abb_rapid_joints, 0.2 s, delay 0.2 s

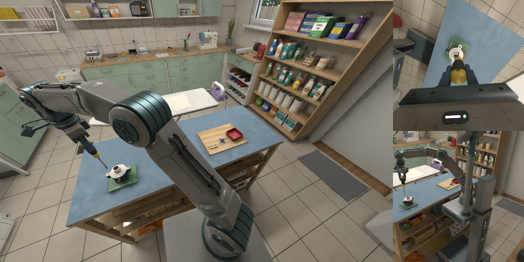R joints -41 35 13 65 -7 82 107, 457 441 293, -1 -1 -100, 81 58 -1, 31. Torso joints 552. Base. Head -18 44. Camera 2 125 708, 68 -22 -70, -30 -95 0
MoveAbsJ [-40.6,34.7,12.8,65.0,-6.9,81.7,106.6], vmax, fine, tool0;
g_MoveTo 31.1;
Set_torso [552.2];
Set_base [0.0,0.0,0.0];
Set_head [-17.6,44.1];

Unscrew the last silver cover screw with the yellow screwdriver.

MoveAbsJ [-46.4,35.6,4.5,63.4,-2.3,81.9,146.7], vmax, fine, tool0;
g_MoveTo 21.4;
Set_base [0.1,0.0,0.0];
